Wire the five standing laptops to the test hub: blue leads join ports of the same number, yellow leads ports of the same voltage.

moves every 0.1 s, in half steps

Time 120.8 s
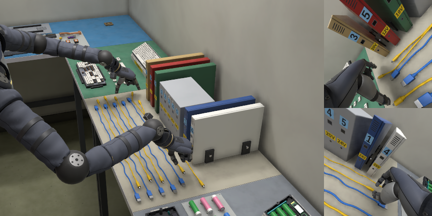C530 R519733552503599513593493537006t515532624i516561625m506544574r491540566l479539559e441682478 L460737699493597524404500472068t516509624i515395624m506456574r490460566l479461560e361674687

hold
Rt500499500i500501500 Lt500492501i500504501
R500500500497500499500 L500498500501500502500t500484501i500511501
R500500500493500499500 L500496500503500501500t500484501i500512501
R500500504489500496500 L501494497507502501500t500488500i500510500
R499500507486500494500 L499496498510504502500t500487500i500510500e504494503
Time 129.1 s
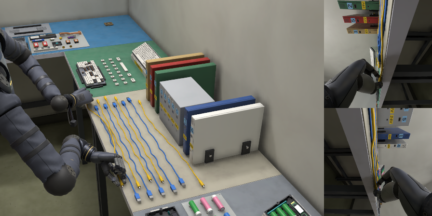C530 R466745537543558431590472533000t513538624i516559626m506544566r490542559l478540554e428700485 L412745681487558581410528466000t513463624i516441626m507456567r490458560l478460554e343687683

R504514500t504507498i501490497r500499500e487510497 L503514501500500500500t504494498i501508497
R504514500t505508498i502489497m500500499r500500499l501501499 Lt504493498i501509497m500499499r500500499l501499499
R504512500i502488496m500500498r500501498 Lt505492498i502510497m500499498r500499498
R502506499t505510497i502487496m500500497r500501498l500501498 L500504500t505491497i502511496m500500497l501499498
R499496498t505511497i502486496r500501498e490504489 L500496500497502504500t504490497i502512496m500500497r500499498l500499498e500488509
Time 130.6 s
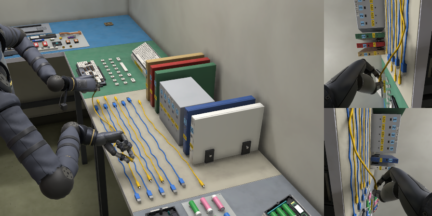C530 R474726550569556454564481574000t516536625i516558626m507544567r490542560l479540554e430692474 L426726678523555580403519514000t516463625i516442626m507456567r490458559l479459554e337669693

R522480558495462503500t501511497i502490497m500500498r500501498l500501499 L550480484501538506500t501490497i501510497m500499497r499499498l500499498
R518484567496462504500t501509497i501491497 L553484476502538508500t501489497
R516488577496462504500t501510497i501490497m500500498l500501499e533480521 L555488468504538507500t501489496m500499498r500499498
R514490585495462503500t502511496i502489496r500500499l500501499e536480531 L558492464501538506500i502510496
R514492587493462504500t502513496i502488496m500501498r500501498l500501498 L558492464501538506500m500500499l500500499
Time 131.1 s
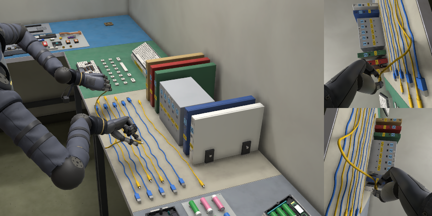C530 R479722570580556478534488593000t515537625i516558626m507544565r490542558l478541552e438686478 L442722670546556569413512548000t516463624i516442626m507455564r490457557l478458552e340665694

R514492587494462505500t501512496 L560490463503536505500
R514492585496462504500 L559492461501536506500e541486502
R514492585495462503500 L560492463502538508500
R519498582495464503500 L562498467502538508500
R526506579494464505500 L564508472501538506500
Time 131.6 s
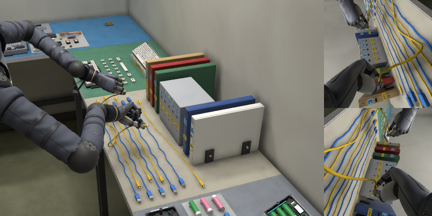C530 R484720595582558503500494600000t515537625i516557626m507545563r490543556l478542551e447681490 L459720660563558551435505576000t516463624i516442625m507455563r490457556l478458551e351661694

R532518573494462505500 L566518480501538506500
R537526569496462504500e532458551 L569524486503536505500
R541530560496466504500 L567528491503532505500
R543528550495474503500 L563528495501526506500
R541524538498484501500 L555524502500516504500
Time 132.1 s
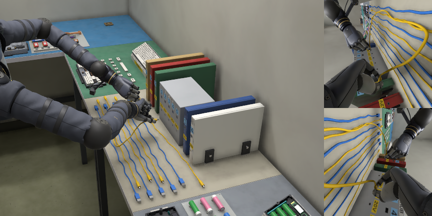C530 R494727614575561525469500595000t515537625i516557626m507545563r490543556l478542551e455670505 L478727656573561530461500592000t516463624i516442625m507455563r490457556l478458551e371657690

R538520526501492502500 L544518507501508502500t501493498i501507498
R527514513501496502500t501510497i501490497m500500499 L529514508500504500500t501494498i501506498l501500501
R519506506t501507498i501493498m500499500 L516508505t500495499i500505499m500501502r500501501l501501502
Rt501506498i501494498m500499502r500499502l501499502 L505504502m500501503r500501502
Rt501507498m500499503r500499503 Lm500501503r500501503l500501502
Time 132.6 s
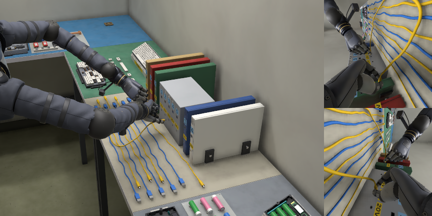C530 R501730618573562528465499594000t515536625i516558626m507545564r490543556l478542551e456667512 L486730657574562527465500594000t515463624i516441626m507456565r490458557l479459552e378658686

Rm500499503r500499503l501499503 Lt501494498m500500503l500500502
R500500500r500499502
L500500500
Rt501509498i501492498m500500501 Lt501493498i501507498
R505502502501500497500t501511497i501490497m500501500r500500499l500500499 L506500504500502500500t501491497i501509497m500500499r500500499l500500499
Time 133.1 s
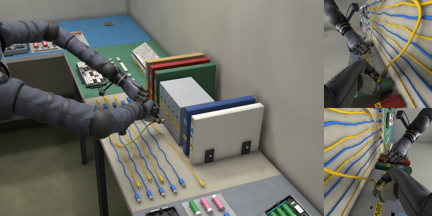C530 R501730618573562528465499594000t515537625i516558626m507544567r490541560l479541554e456668512 L486731657574562527465500594000t515463624i516441626m507456567r490458560l478459554e378658686

R510504502502500495500i502489497m500501498r500501498l500500498 L510500506501504502500m500500497r500500498l500500498
R513506503 L510502506r499499497l500499498
R511502504m500500497r500501498l500501498 L509502504m500500497
R508498503500498500500 L509500504l500499499
R510498502499496498500 L509498504500502500500
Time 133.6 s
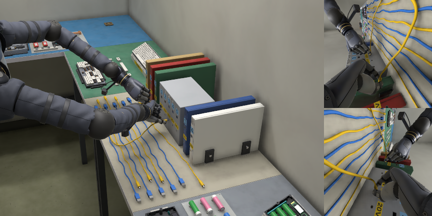C530 R503731619575560529464499593000t515537625i516558626m507545564r490543557l478542552e455669514 L488731659574562526467500594000t515463624i516442626m507456564r489457557l478458552e381657684

R513498500499494498500 L509498504500506500500
R515500499500494500500t501512496i501489496r499500499 L510498506500508500500
Rt501513495i502487495 Lt501489497i502511497m499499499r500500499
Rt501515494i502485494 L506502504t501487496i502512496
Rt501517494i503483494r500501499 Lt501485495i502514495
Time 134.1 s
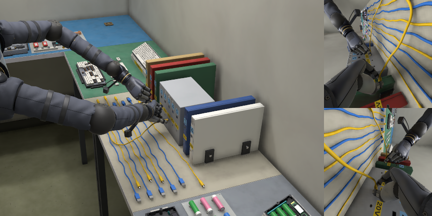C530 R504731619574560532461499592000t516537624i516558626m507545563r489543556l478542551e456666515 L489731660575562523471500596000t516463624i516442626m506455563r490457556l478458551e382657683

Rt501518493i503481493m500501499 Lt501484494i503516494
Rt501520492i503480492 L505500502t501482493i503518493l501500499
R509500500t502523491i503476490 Lt502478491i504521491
R513500500t502526489i504474488 L509502504t502476490i504524489
R519500502500500500500i505473488 L514502506499502498500t502475489i505525488
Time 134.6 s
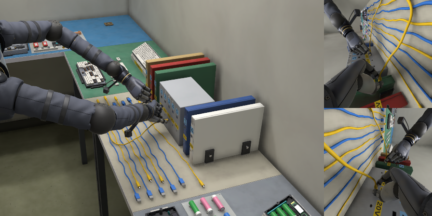C530 R505731619574560532460499592000t516538624i517557626m507545562r490543556l478542551e456665515 L489731660575562523471500596000t516462624i516443626m506455563r490457556l478458551e383657683

R521502501500498500500 L518502509500504500500
R523502502500496500500 L519502511500504500500
R525502501500494500500 L520500512500504500500
R525502501499496498500 L519502511500504500500
R527502500499498498500 L519502511502504499500
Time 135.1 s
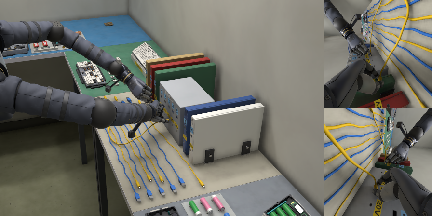C530 R506731620572560536456499590000t517539624i517558626m507545562r490543556l478542551e457662518 L491731660576563519476500597000t518461624i516442626m506455563r490457556l478458551e385657681

R529502499499498498500 L520502512t499476490
L520502512500500500500
Ri505471486
hold
hold
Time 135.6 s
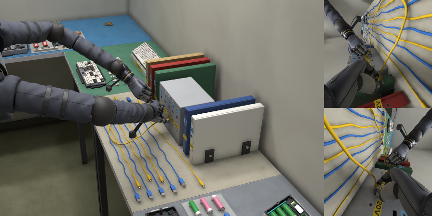C530 R506731620571560537454500589000t517539624i516558626m507545562r490543556l478542551e457661519 L491731660576563517478500597000t518461624i516442626m506455563r490457556l478458551e386657681

R520500499t500513496i502485495 L513500507t498488496i502514495
R511500499t500501500i501500500 L508500503t500500499i500501500
R506498499t500499500i501501500 L503500501t500501500i500499500
R501496497t500497500i500502500 L499498498t500502500i500497500
R495494498t500496499i500502499 L494494496t500503500i500496499
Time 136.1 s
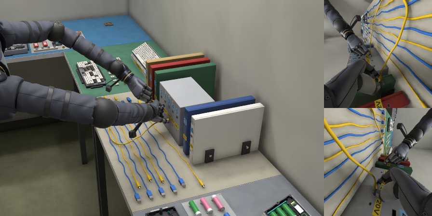C530 R506730619572560536455500589001t518538624i516562627m507545562r490543556l478542551e458661517 L491731660576563518477500597001t519464624i516440626m506455563r490457556l478458551e384657682

R489490496t499494500i499503499m500500502r500499502l500499501 L489488496
R482480491500502500500t498496500m500497504r500498505l500500503 L479480495499498498500t500502500
R474474484501506502500t498497500i499501499m500498508r500499504l500499504 L472474494500494500500t499502500m500500502r500501502l500501501
R469474473501516502500m500499504r500497504 L462472496500484500500t498503500m500501507r500502506l501502505
R464476464500524500500i500498500m500500503r500498504l501498505 L453474496500476500500t497502500i499501500m500501504r500501505l500502504
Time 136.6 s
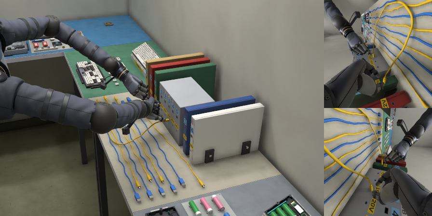C530 R501725616573560532461499592006t516532624i515564625m507543569r490541560l478541555e457663508 L485725659575562523471500596006t518467624i516436625m506455565r490458558l478459552e378652687

R464476455500530500500m499500502 L447478497502470499500t498502500i500501500m500501507r500501503l500500505
R469478451500534500500 L446480500502466499500m500499504r500500502l500501504
R478484446500536500500m500500502r500500502 L452486506500464500500t499501500i500501500r500500502l501501504
R487490446500538500500m500500502l501500501 L462490513500464500500m500500502r500500502
R499496445500538500500m500500502 L472496521500464500500m500500502r500500502
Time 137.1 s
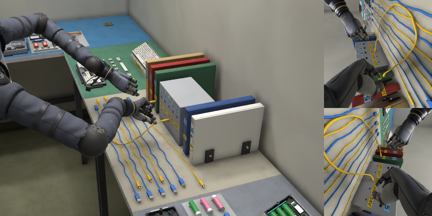C530 R494720601579560507492499600006t516532624i516562626m506543571r490540565l479539559e452674496 L471720661564562545442500582008t515469624i515437625m506455572r490459563l479461559e365652693

R508500445499536498500m500500502r500501501e489516483 L479498526500464500500r500500502
R512502445499536498500m500500502 L480500528502464499500m500500502r500500502l500500501
R514502444500538500500m500501502 L482502527502464499500
R512502445500538500500 L483502529500464500500m500501501r500501501
R512500445498536501500 L482502527500464500500e509506496
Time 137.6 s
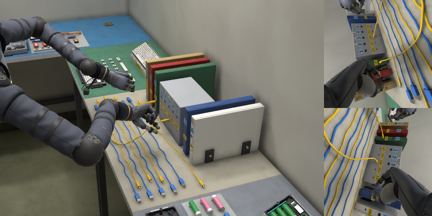C530 R497720584577560479527499596006t516532624i516562626m506544574r490540566l479539559e449678492 L465721670545562564418500557007t515469624i515437625m506456574r490459565l478461560e362657693

R512502445498536501500 L483500529502464499500
R515502445500536500500 L484500530502464499500
R514502444500536500500 L482500531500462500500
R516500443500538500500e497502499 L481500530501462502500
R516500443500538500500e501500502 L483500529503464501500
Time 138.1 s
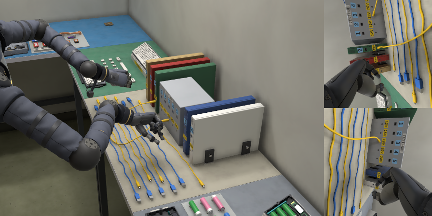C530 R500721568565561454558499581006t516532624i516562626m506544574r490540566l479539559e447680490 L459721678520561576403500526007t515469624i515437625m506457574r490460566l478461560e365659691

R516500443498536501500 L484502530502464499500
R514504444498536501500 L484506530500464500500
R513510446500536500500 L481508530500464500500
R509522451500536500500 L479522526502464499500
R504536453499536498500 L479536520502466499500e524522481
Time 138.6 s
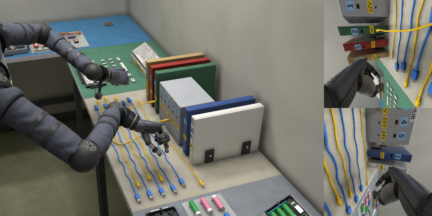C530 R503723552545561435582500557006t516532624i516562626m506544574r490540566l479539559e446683491 L453723687493561579400500491007t515469624i515437625m506457574r490460566l478461560e369663688

R498548461499532498500 L479546515501468502500e525526479
R495552467498528501500 L481550512501470502500e522528478
R496540478498522501500 L485542505500478500500
R497524486500514500500 L488526504500488500500
R497512495 L495510503500494500500
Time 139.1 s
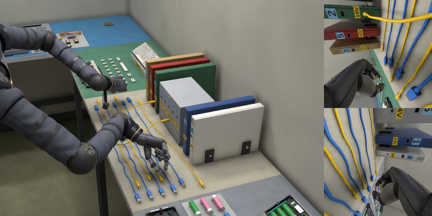C530 R502734543529560426593500536006t516532624i516562626m506544574r490540566l479539559e443688495 L447734689475560576405500468007t515469624i515437625m506457574r490460566l478461560e374670684

R497504499500502500500 L498502501
hold
hold
R500506500t499501501i500498500 L500506500
R502514499t500502500i501495499m500500499 L500514500502498499500
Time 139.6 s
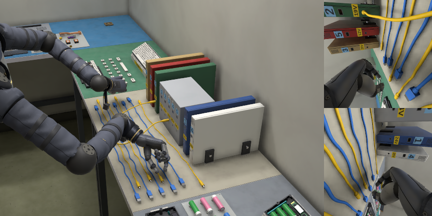C530 R502735543528560425594500535006t515532624i516562626m506544574r490540566l479539559e443688495 L447735690474561575405500468007t515469624i515437625m506457574r490460566l478461560e374670683

R502524499t500501501i500499500m500499500 L500524500
R503530501t500501500m500499500 L501530502500498500500
R501530502 L501530502
R500524500 L500526500
R500518500m500501500 L500518500
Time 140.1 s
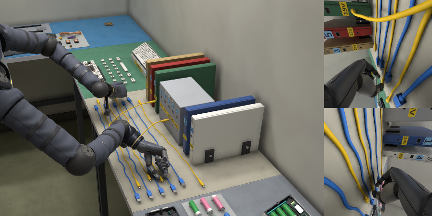C530 R502743543528560425594500535003t515533624i516560626m506543574r490540566l479539559e441691497 L447743690473560575406500466007t515469624i515437625m506457574r490460566l478461560e375674680

R500512500 L500510500
hold
L500502500
hold
hold
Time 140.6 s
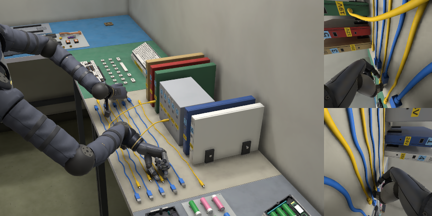C530 R502744543528560425594500535004t515533624i516561626m506544574r490540566l479539559e441691498 L447744690473560575406500466007t515469624i515437625m506457574r490460566l478461560e376675680

hold
R500504500t500504500i501495500 L500504500t500497500i500503500
R500506500t500505500i501494500 L500506500i500504500
Rt500505500i501493500 Lt500496500i500504500
R499506498t500499500i501492499 Lt501496500i501506500
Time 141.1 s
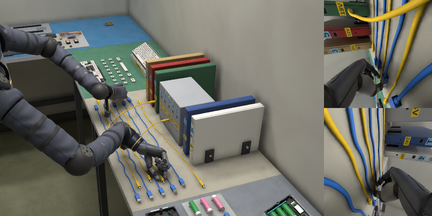C530 R502744543528560425594499535000t515536625i516559627m506544574r490540566l479539559e441691498 L447744690473560575406501466004t515467624i515439626m506457574r490460566l478461560e376675680

Rt501505498i502491497 Li501507500
Rt501511497i502487496m500500497r500500498l500500498 Lt500497500i501507499
Rt502514496i503485495r500500497 Lt500497500i501509499
Rm500500497l501500497 Lt500498499i501508497
Rm500500497r500500497 L496508500t501494498i502512496m500500498r500499498l501499498
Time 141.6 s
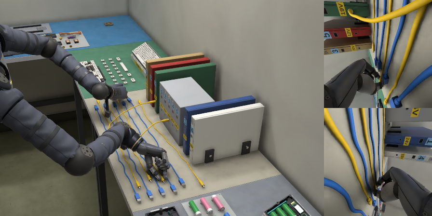C530 R503744543528560425594499535000t514538624i516558627m506544572r490540563l479539557e441691498 L448744690474560575406501466000t515464624i515441627m506457574r490460566l478461560e376675680

Rm500500497r500500497l501501498 Lt501491497i502514495m500500497r500500497
Rm500500497l500500498 L496506500m500500497l501500497
R497500499m500500497r500500497l500500498 L496500500m500500497r500500497l501500497
R497490499e508490494 L496490500i502514495m500500497r500500497
R493476499m500500497r500501497l500501498 L492474497t501491497m500500497l500500498
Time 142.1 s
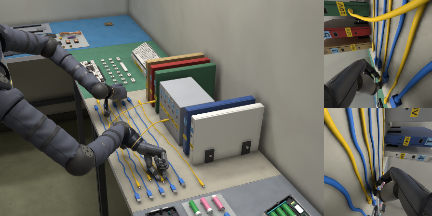C530 R502743543528560425594500535000t515538624i517557627m506544567r490540559l479540554e441691497 L447743690473560575406500466000t515464624i516443626m506456570r490460561l479461556e375675680

R483462493t501508497i501489496m500500497l500501498 L484462495t501493498i502509497m500500497r500500497l500500498e492480515
R459464485501500497500t500506498i500491497 L461464484501498497500t501496499i501505498m500500497l500500498e479478521
R437470478502500495500m500500501r500501500 L438472475502498495500t501495499r500499499l500499499
R419484471503500492500t501508498r500501501l500500501 L421484468504500491500i500506498m500500499r500498500
R408494468504500487500t501509497 L411494464506498486500t500493498i501508498
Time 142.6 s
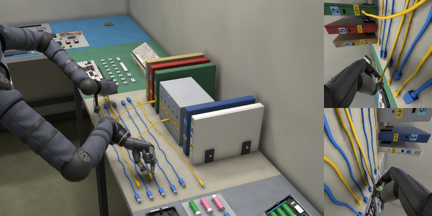C530 R489735539531561427593496535000t515536625i516557626m506544566r490541558l479541552e439690488 L435736684476560576406505466000t516465624i516443626m506456566r490459559l479460554e367671686

R405502467506500481500t501511497i502490497 L405502463507498483500t500492498r500499499l500499499e454512512
R411508469506500481500i502489497m500500499r499501499l500501499 L411508464509498482500t500491497i501510497m500499499e461514506
R428520473506502481500t501512497i502487496m500500498 L430520472508498480500t501490497i502511497m500499498r500499498l500499498e471524496
R448532481506502481500t501512496i502486495r500501498l500501498 L450532480508500480500t501489496i502512496e479530490
R473536491504500485500t501511497i502488496m500501498e463530494 L473536491506500486500t501491497i502510496m500500498r499499498e492526488
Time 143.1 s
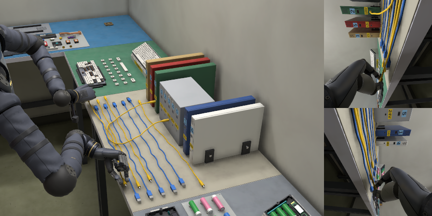C530 R468739531541559431591477534000t515537625i516556627m507544565r490542557l478542552e430695478 L414739676486558580409524466000t516464624i516444626m506455565r490457557l478459552e357677687

R492532497503500492500t500508498i501491497e463530498 L492534497t500494498i501507497m500500499
R502528499t500507498i501493498m500500501r500500501l501499501e472524503 L503528501t500496499i501505498m500500501r500501501l501501501
R505524502m500499503r500499502l501499502e483516506 L505522502500500500500t500495499m500501502r500501502l501501502
R504518503r500499503 L505518502m500501503r500501503
R503516501t504507498i502490497l500500502 L504516503t503493498i501507498
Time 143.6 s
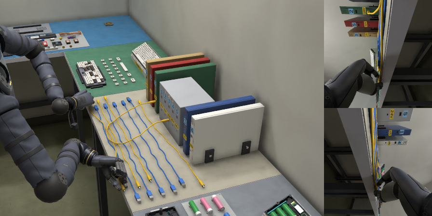C530 R468745531544558431590472534000t511537624i516558627m507544566r490542559l479541553e423700479 L414745676488557581410528466000t514465624i516443626m507456566r490458559l479460553e358680684

R504512500t506508498i502488496l500500501 Lt503492498i501508498m500500501
Rt506509498i502487496m500500499r499500499l500500499 Lt503492497i501510497m500499499r500500499l500500499
R503506501499500503500t506510497i502486495m500500498r499501498 L501508502t503491497i502511497m500499498r500499498l500499498
R502496499t507511497i503485495r500501497l500501498 L501498502t503490497i502512496m500500497
R500478500499496503500m500501498e495496485 L500480500499504503500m500500497r500499498
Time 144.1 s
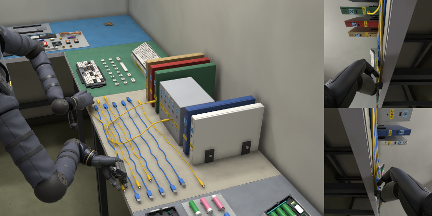C530 R468745531544558431590472534000t512537624i516557627m507544565r490542558l478541552e423700479 L414745676488557581410528467000t514464624i516443626m507455565r490458558l478459552e358680684

R499460503498490501500t505512496m500501498l500501499e491494478 L501462497499510503500t503490497r500499498
R503450505496480502500t502510497i501489496e502482472 L505448493502518504500t502493498i501508498l500500499
R509446509495472503500t501507498i500492498m500500501r500500501l501499501 L513446491503526505500t502495499i501505499m500500501r500500501l501500500
R519454515495468503500m500499502r500499502 L529454486501532506500t501494498m500500503r500501502l501501502
R527462518495464503500m500499503l501499502 L542462477502536508500i501506498r500501503
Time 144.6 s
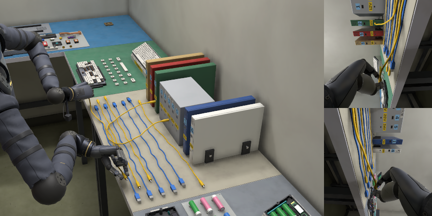C530 R470732534556557439582476552000t515536625i516557627m507545564r490542558l479541552e425695471 L418733674502556583404525485001t516465624i516443627m507455564r490457557l479459552e355671690

R532468515493464504500m500499503r500499502 L551468468504538507500m500501503r500501502l500501502
R534474514493464504500t501508498 L555474461503538505500e517472507
R535476516495464503500t501509497i502490497m500500501 L554476460503536505500t501492498i501507498
R533478517496464504500i502491497 L555476457501534506500t501493498i501506498
R530480519496466504500t501510497i502490497 L557480449501534506500
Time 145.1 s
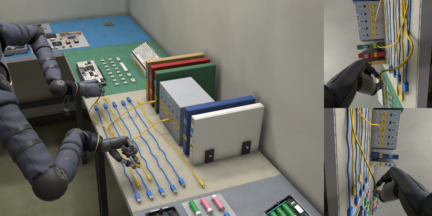C530 R480725539572556458560482578000t515536625i516557627m507544567r490541560l479541554e429682462 L433725664526555579404518519000t515465624i516443626m507456567r490458559l478460554e359665691

R529484521495468503500t501511497m500500499r500501499 L560486441501532506500
R527490522495470503500t501510497m500500498l500500499 L560490432503530505500e551494486
R527492522496470502500t501508498i501491497m500500499 L563492424503530505500e561496478
R527494522496472502500t500509498i501490497 L563494421501528506500e561498474
R525494523496472504500t500510497i501489496 L563494419500528504500e559498470
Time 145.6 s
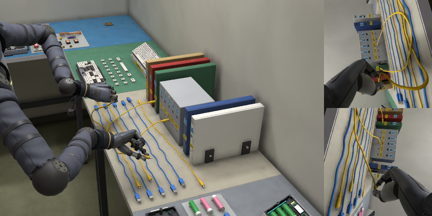C530 R488722546580556477535488593000t515536625i516557627m507544566r490542559l479541553e431674458 L451722644545556570412512546000t515465624i516443626m507456567r490458559l478460554e373664686

R523494524496472504500t500510497i501491497 L563492419502528504500e560496468
R523494524496472502500t501511497i502490497 L563492421503528505500t502492498i501507498e559494466
R526494525496472502500t501509497i502491497m500500499r499500499 L563492421501528506500t502491498i501508498m500499499r500500499e556490465
R527494522495472503500t501508498 L563494421500528504500t502490497i501509497m500499498l500499499e555486463
R525494523495472503500i501491497m500500501r499500500l500500501 L564496423500528504500t501490497i501511497m500500497r500499498l500499498e554486460
